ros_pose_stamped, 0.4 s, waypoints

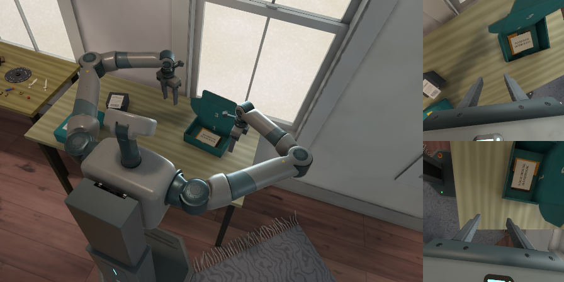R 575 -242 999, 0 4 -100, 100 -4 0, 76. L 642 165 1076, 3 -5 -100, -25 -97 4, 62. Base. Camera -386 -384 2178, 61 17 -77, 39 -92 11
right_pose: {position: {x: 0.5748, y: -0.2417, z: 0.9991}, orientation: {x: -0.721, y: -0.693, z: -0.013, w: 0.015}}
right_gripper: {position: 0.0758}
left_pose: {position: {x: 0.6422, y: 0.1652, z: 1.0758}, orientation: {x: 0.992, y: -0.125, z: 0.020, w: 0.025}}
left_gripper: {position: 0.0616}
base: {forward: 0.0000, left: 0.0000, turn_left: 0.000}

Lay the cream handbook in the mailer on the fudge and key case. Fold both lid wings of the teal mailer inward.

right_pose: {position: {x: 0.6757, y: -0.2576, z: 1.0391}, orientation: {x: -0.724, y: -0.686, z: -0.050, w: 0.055}}
right_gripper: {position: 0.0608}
left_pose: {position: {x: 0.7048, y: 0.1647, z: 1.0585}, orientation: {x: 0.925, y: -0.364, z: 0.071, w: 0.079}}
left_gripper: {position: 0.0571}
base: {forward: 0.0000, left: 0.0001, turn_left: -0.001}
